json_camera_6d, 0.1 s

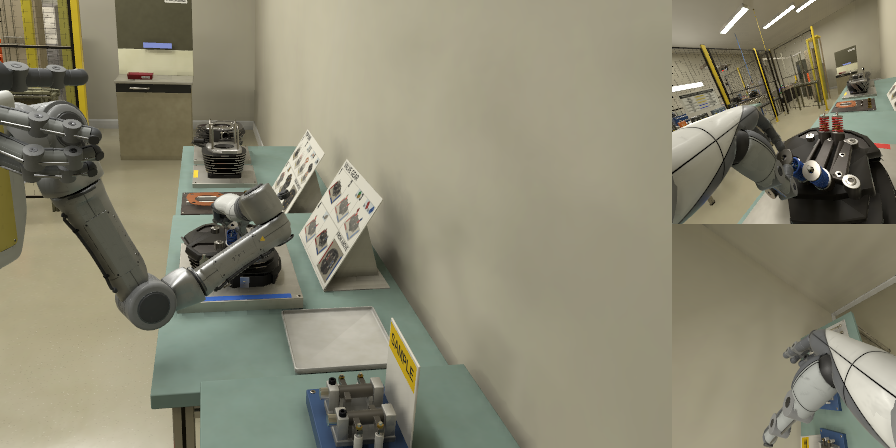R -243 -113 610, 91 -6 42, 34 68 -65, 104, tips 9 -10 133, 25 112 135, 7 113 135, -11 113 131. L -268 7 1665, -14 61 78, 76 57 -32, 12, tips 16 -31 122, 18 -71 124, 6 -47 75, -11 -44 67. Base. Camera 790, 5 -94 -35
{"right": {"position": [-0.243, -0.113, 0.610], "rotation": [0.250, -0.727, -0.640, 0.338, 0.685, -0.646], "gripper": 0.104, "thumb": [0.009, -0.010, 0.133], "index": [0.025, 0.112, 0.135], "middle": [0.007, 0.113, 0.135], "ring": [-0.011, 0.113, 0.131]}, "left": {"position": [-0.268, 0.007, 1.665], "rotation": [0.641, -0.544, 0.542, 0.755, 0.571, -0.321], "gripper": 0.012, "thumb": [0.016, -0.031, 0.122], "index": [0.018, -0.071, 0.124], "middle": [0.006, -0.047, 0.075], "ring": [-0.011, -0.044, 0.067]}, "base": [0.000, 0.000, 0.000]}

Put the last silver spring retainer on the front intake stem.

{"right": {"position": [-0.243, -0.113, 0.610], "rotation": [0.249, -0.727, -0.640, 0.339, 0.684, -0.646], "gripper": 0.104, "thumb": [0.009, -0.010, 0.133], "index": [0.025, 0.112, 0.135], "middle": [0.007, 0.113, 0.135], "ring": [-0.011, 0.113, 0.131]}, "left": {"position": [-0.268, 0.008, 1.666], "rotation": [0.642, -0.543, 0.542, 0.755, 0.571, -0.323], "gripper": 0.009, "thumb": [0.016, -0.033, 0.121], "index": [0.018, -0.069, 0.123], "middle": [0.006, -0.047, 0.075], "ring": [-0.011, -0.044, 0.067]}, "base": [0.000, 0.000, 0.000]}
